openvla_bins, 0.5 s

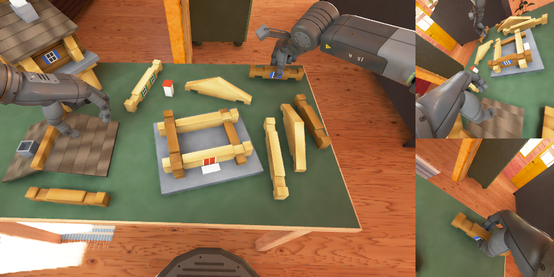R 219 -214 652, 1 56 83, 8 -83 56, 17, tips 16 31 124, 23 64 125, 7 64 125, -10 40 61, -21 40 55. L -248 -31 428, 0 55 83, -72 58 -38, 48, tips 15 -16 124, 24 -78 125, 7 -78 125, -9 -40 66, -21 -39 59. Base. Camera 458, 0 -55 -83

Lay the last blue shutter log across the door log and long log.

102 143 77 129 155 169 8 128 124 130 128 130 129 128 130 129 128 129 125 127 129 125 128 128 128 128 128 128 126 128 128 128 128 128 128 128 128 128 128 128 128 128 128 128 128 128 128
